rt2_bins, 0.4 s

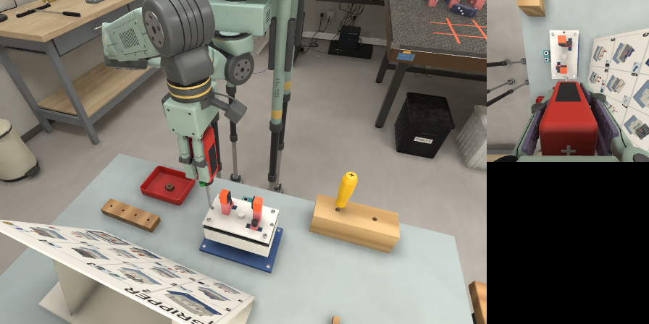R 721 106 265, 0 1 -100, 100 -5 0, 41. Base. Camera 1062 290 631, -69 -21 -70, -28 96 -2

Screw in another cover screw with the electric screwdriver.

0 140 129 125 128 128 128 187 128 128 128
